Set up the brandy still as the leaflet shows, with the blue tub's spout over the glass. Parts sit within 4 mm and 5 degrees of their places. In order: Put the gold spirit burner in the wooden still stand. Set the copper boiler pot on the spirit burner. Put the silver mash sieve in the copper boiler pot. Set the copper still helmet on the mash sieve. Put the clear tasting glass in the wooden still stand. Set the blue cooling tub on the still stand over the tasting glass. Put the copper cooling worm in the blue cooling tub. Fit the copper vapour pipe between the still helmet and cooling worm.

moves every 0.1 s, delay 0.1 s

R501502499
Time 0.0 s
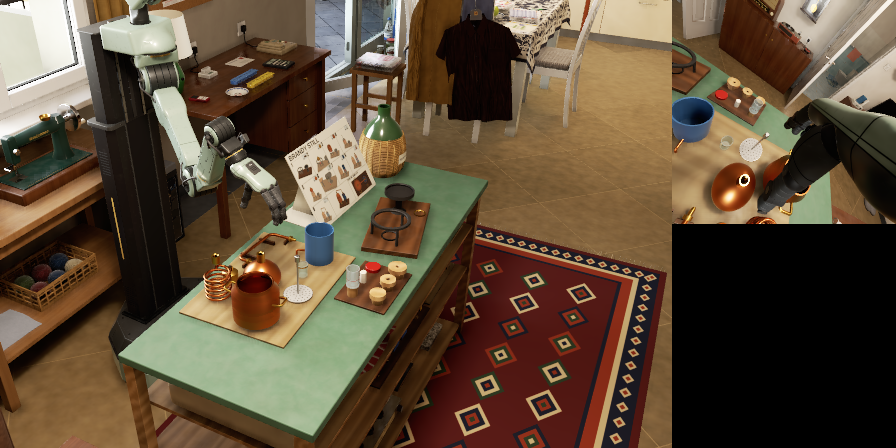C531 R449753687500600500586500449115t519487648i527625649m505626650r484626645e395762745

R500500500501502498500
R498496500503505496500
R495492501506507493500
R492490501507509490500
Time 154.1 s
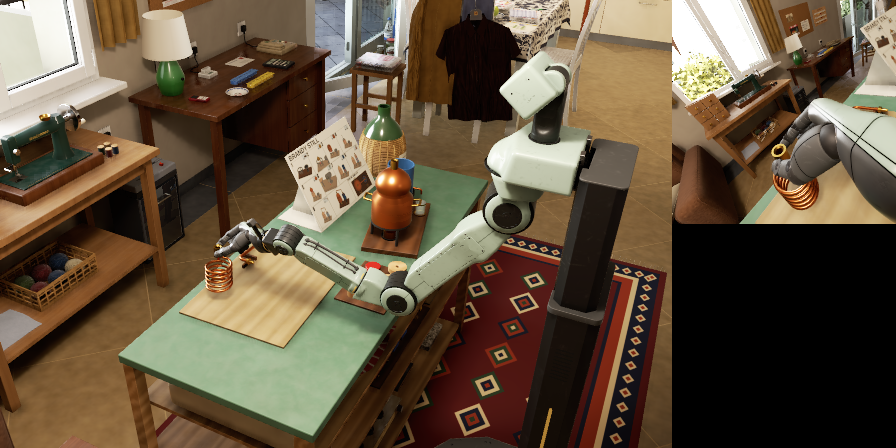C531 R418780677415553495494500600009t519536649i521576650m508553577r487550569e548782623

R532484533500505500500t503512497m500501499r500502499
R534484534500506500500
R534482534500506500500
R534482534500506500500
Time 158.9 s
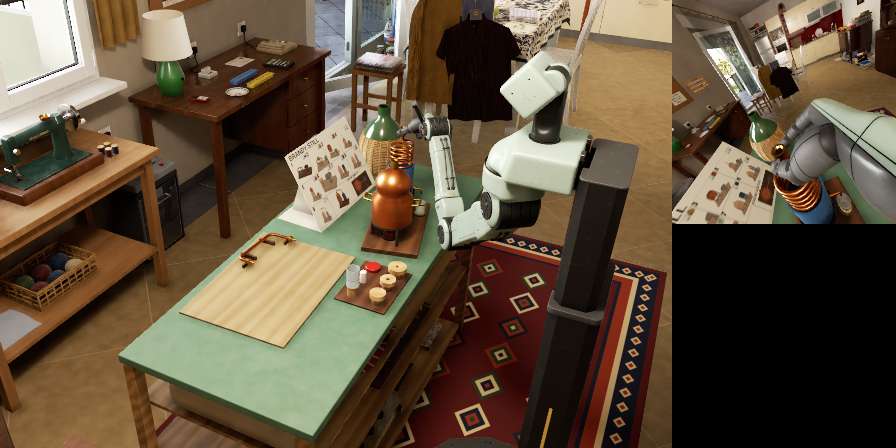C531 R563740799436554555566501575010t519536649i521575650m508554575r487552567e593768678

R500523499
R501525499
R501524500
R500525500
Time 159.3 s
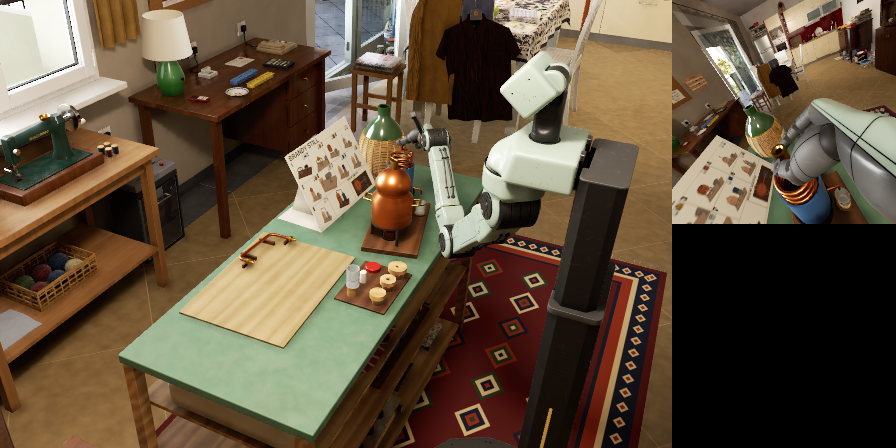C531 R563750799436554555566501575010t520536649i521575650m508554575r487552567e593773674

R500524499
R500521499
R500516499
R500513499
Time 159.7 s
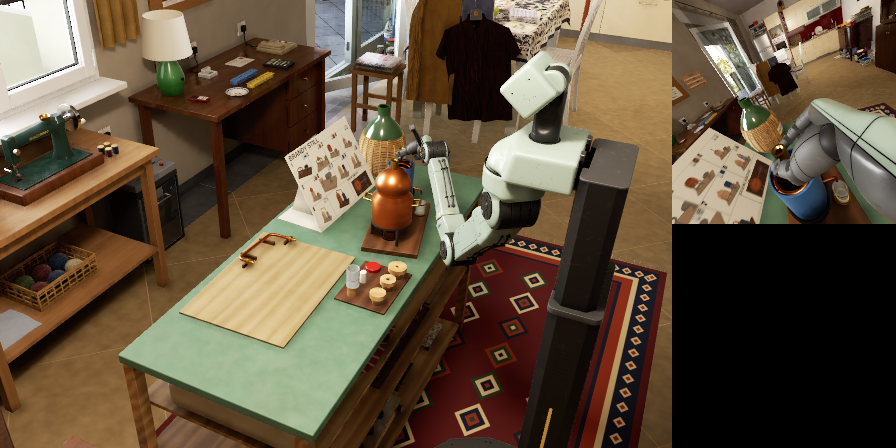C531 R563760799436554555566501575010t520536649i521575650m508554575r487552567e594777670

R500510500
R500505500
hold
hold
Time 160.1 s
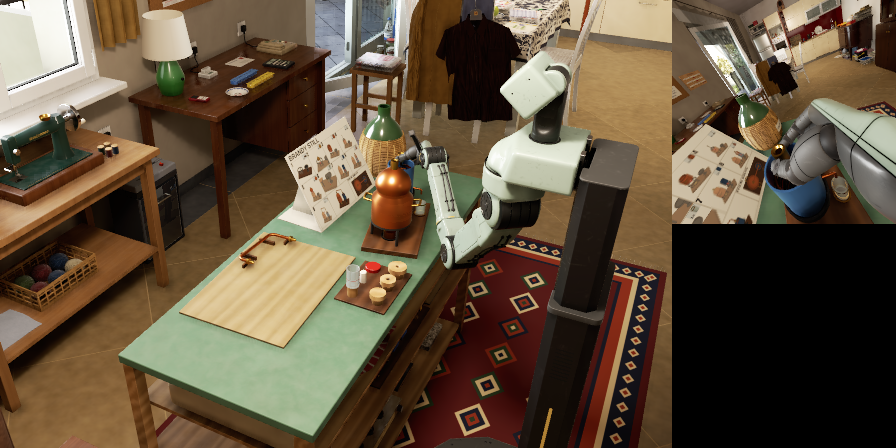C531 R563764799436553555566501575010t520536649i521575650m508554575r487552567e594778668

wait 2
R500502499t501506498i501494498
Rt499500500i500499500
Rt500499500i500501500
hold
Rt500499500i500501500
R500501500i500501500
Rt500495500i499505500m500500501r500500501
Rt500492500i499509500m500499506r500498505
Rt500493500i499507500m500499507r500499506
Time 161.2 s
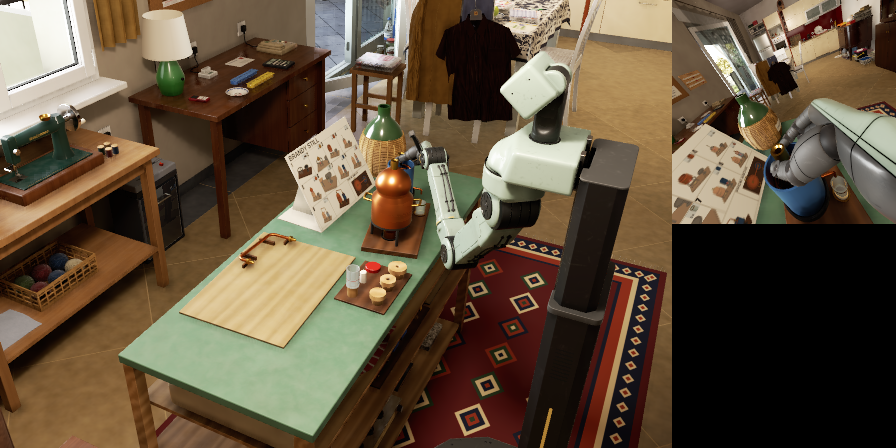C531 R563764799436554555566501575014t520533649i521579650m508554576r487552567e594778668

Rm500500507r500499506
Rt500499500m500500507r500499506
Rm499500506r500498505
Rm499500503r500498505
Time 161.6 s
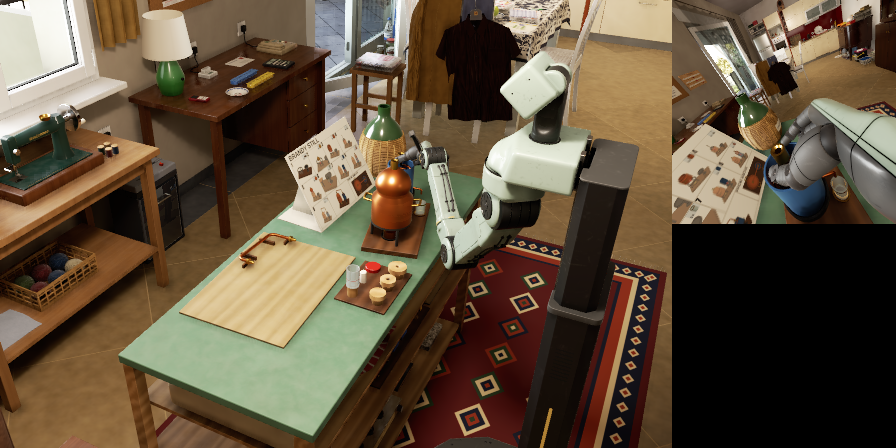C531 R563764799436554555566501575024t520526649i520586650m508553584r487550575e594778668

Rm500500502
Rm500500502
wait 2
Rt500499500i500502500m500500501
Rt500491502i501511502m499501514
Rt500477502i502524502m498512538
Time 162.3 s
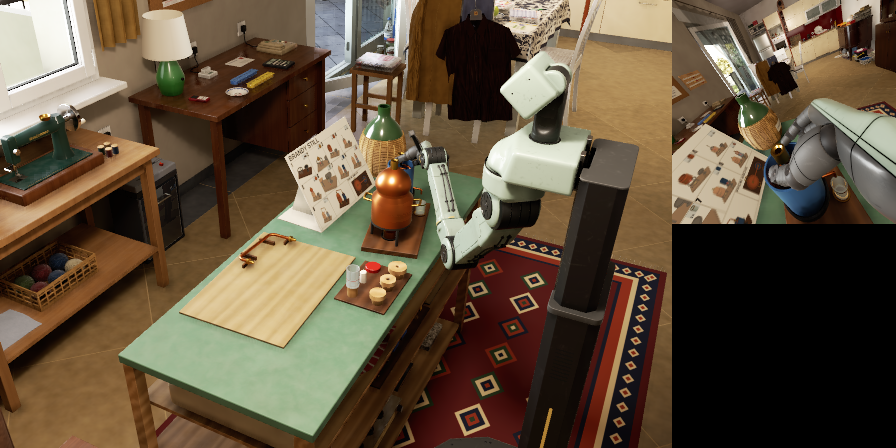C531 R563764799436554555566501575024t520526649i520586650m508553589r487548579e594778668

Rt500467500i506532500m498546556
Rt500472497i509526497m498571545
Rt500482497i508516497m502560523
Rt500492498m503530503
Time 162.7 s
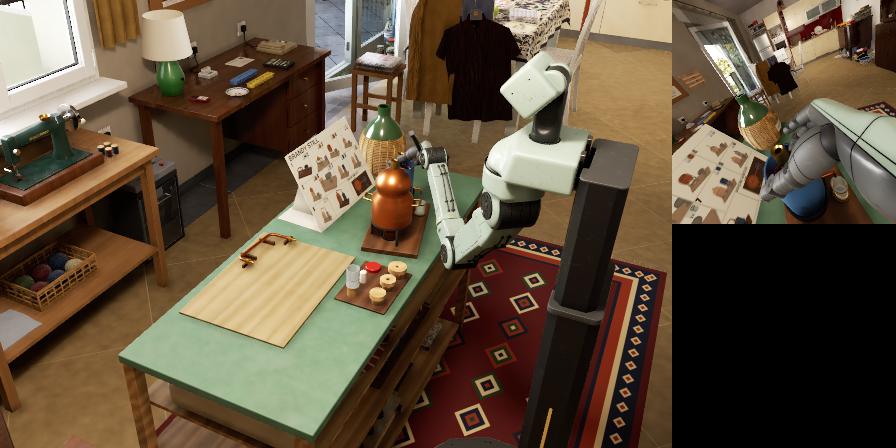C531 R563764799436554555566501575091t519495650i526618651m505592646r487548579e594778668

Rm503510499
R500501500
R505497496t500504501i501495501m500497500
R513490489t500508501i500491501m500492500
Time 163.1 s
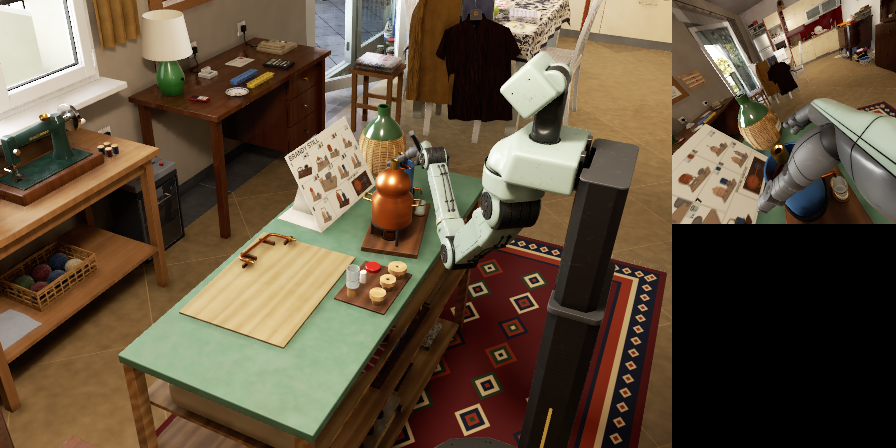C531 R563764799436554555566501575115t519487648i530625649m508625650r487548579e594778668

R515483482500499499500t500511501i500489500m500488500
R511478477501496497500t500511500i500490499m500489500
R495477477502493494500t500511500i500490500m500489500
R472479480503490491500t500511500i500490500m500489500
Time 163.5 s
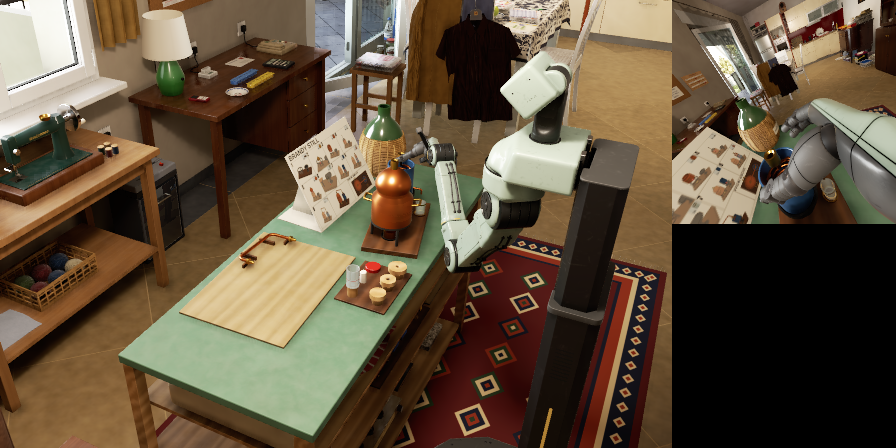C531 R568757792436554554564499577095t520499649i530613650m508613650r487548579e597780666

R455482484503487489500t500511500i500489500m500489500
R450483486503486488500t500511500i500489500m500489500
R451484486503487489500t500510500i500489500m500489500
R451488485503487489500t500510500i500495500m500494500
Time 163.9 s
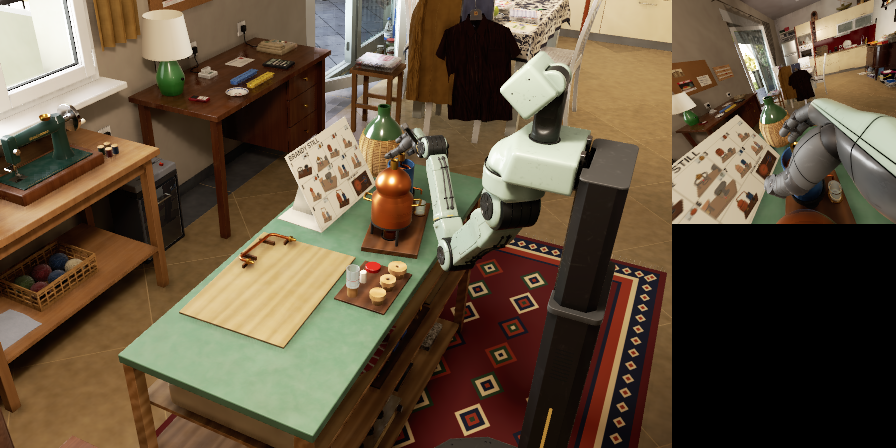C531 R551748784437562546548486586069t520512649i530600650m508600650r487548579e591778667

R451493484504486488500t500503500i500495500m500495500
R451499484504486488500t500502500i500496500m500496500
R451505484504486489500t500503500
R452510483504486489500t500503500i500499500m500499500
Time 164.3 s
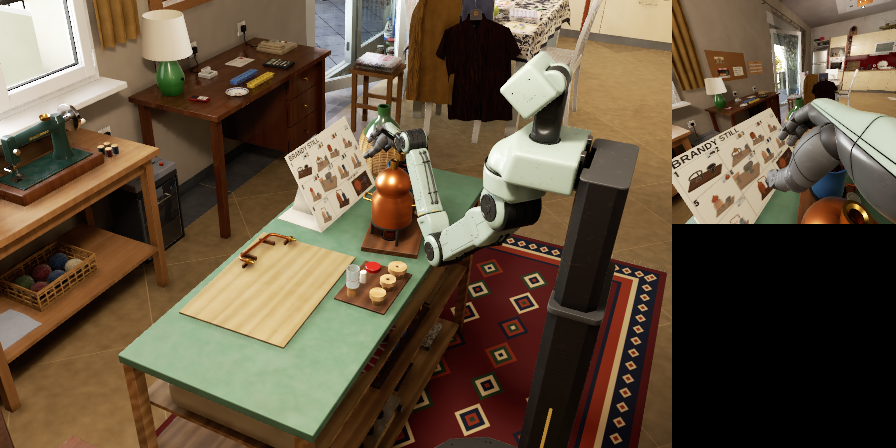C531 R530745777441572537526474593054t520519649i530592650m508592650r487548579e581775668

R454516482503486488500t500501500i500499500m500499500
R455521482503486488500t500500499
R456524482504487489500t500501500
R456526482504487490500
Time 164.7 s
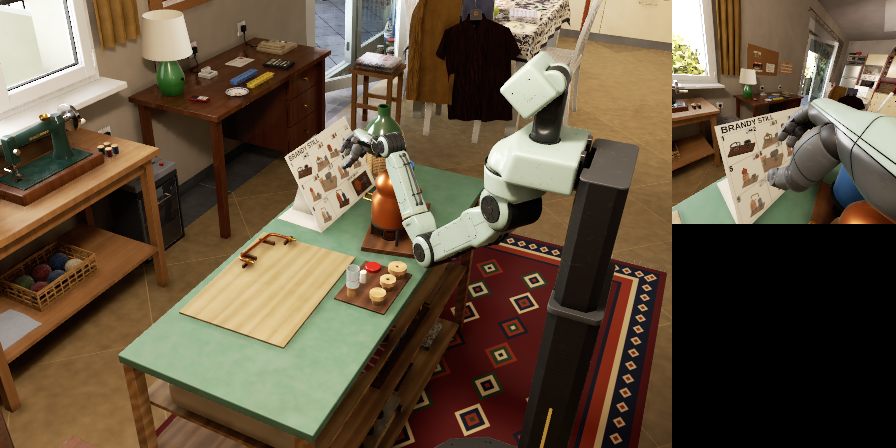C531 R509752769448581529500466594049t520521649i530590650m508590650r487548579e573774666

R457527482503487489500
R457527482503487489500
R457527481504487489500
R458527480504487489500
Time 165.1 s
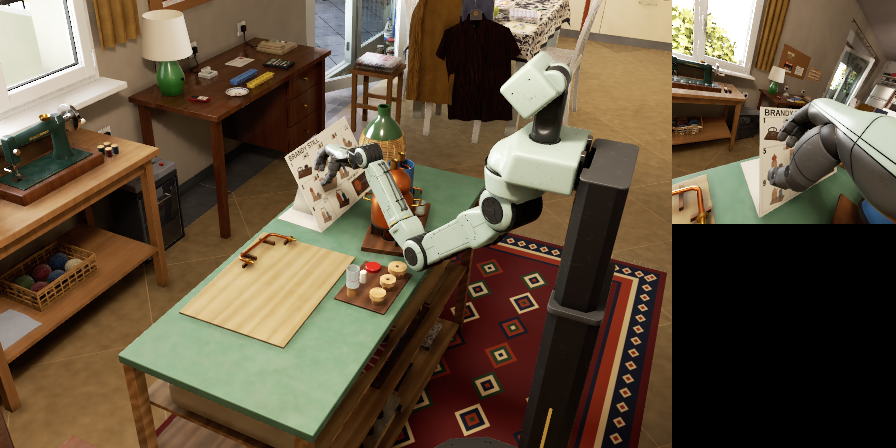C531 R489764761458588524475464590048t520522649i530590650m508589650r487548579e566773662

R458527480504487489500
R458527480504487489500
R458528480503488490500
R459528479503488490500
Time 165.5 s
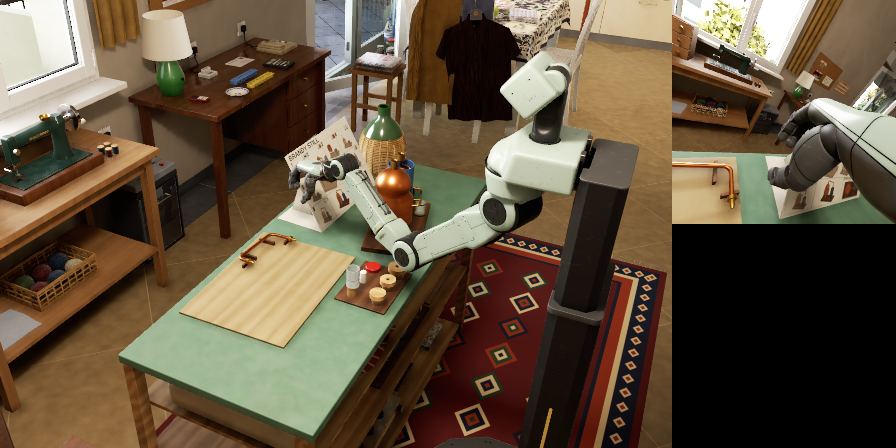C531 R471776752470593521451465580048t520523649i530590650m508589650r487548579e558771659

R459528478504487489500
R459529478504487489500
R460529479504487489500
R461528479504488490500
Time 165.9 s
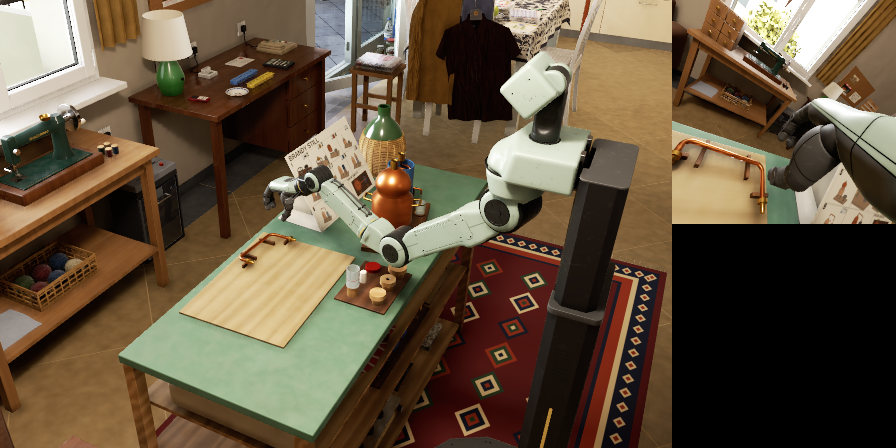C531 R452789742482596521431472566048t520523649i530590650m508589650r487548579e548765657

R465524481503489491500
R473519485502491493500
R484512491502495496500
R494505497
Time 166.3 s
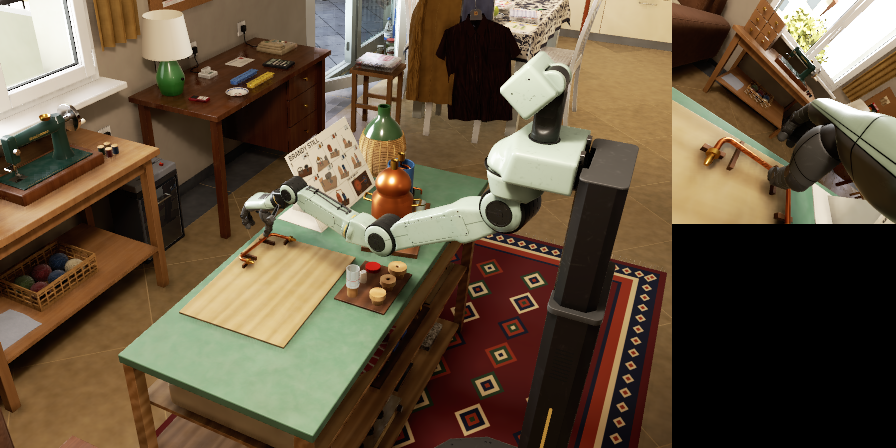C531 R438800734493597524417481552048t520523649i530590650m508589650r487548579e538755656

hold
hold
hold
hold
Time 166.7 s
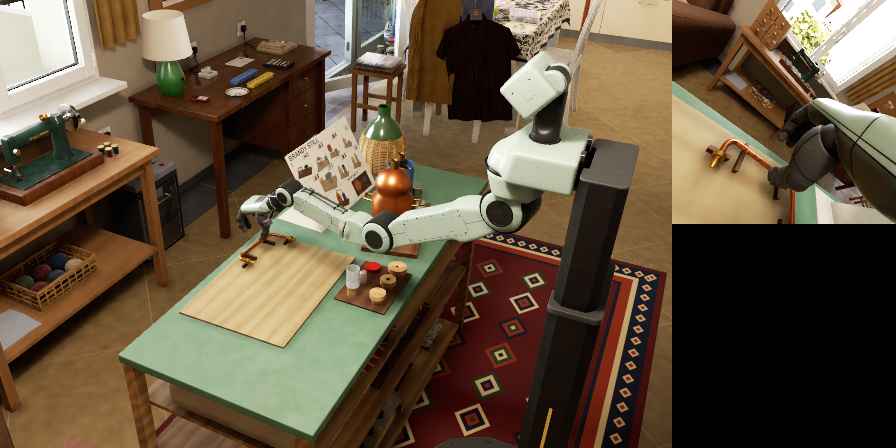C531 R436801733494597525416482551048t520523649i530590650m508589650r487548579e536753656

hold
hold
R499513503499500500500t500504500i500497500m500497500
R498524506498500499500t500505500i500495500m500495500
R498526507t500505500
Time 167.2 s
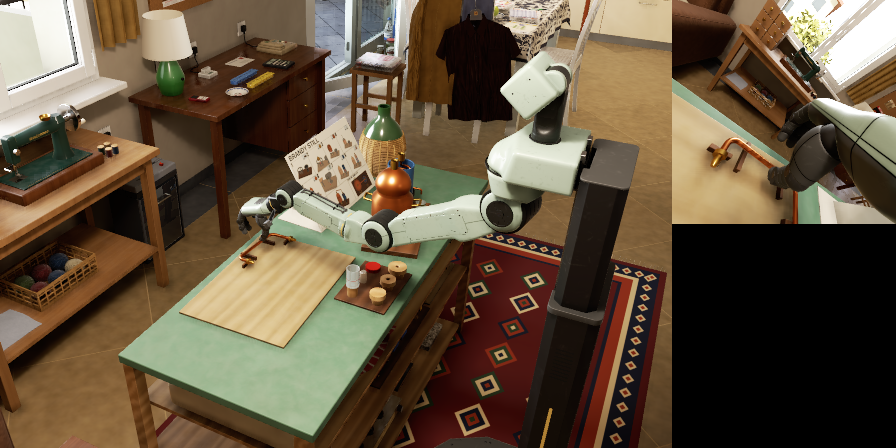C531 R436806734494597523416483551043t520525649i530587650m508587650r487548579e535750657

R498523507t500505500i500495500m500495500
R499521505t500501500i500499500m500499500
R499515504t500506499i500497500m500498500r500500499
R499510503t499501500r500500501
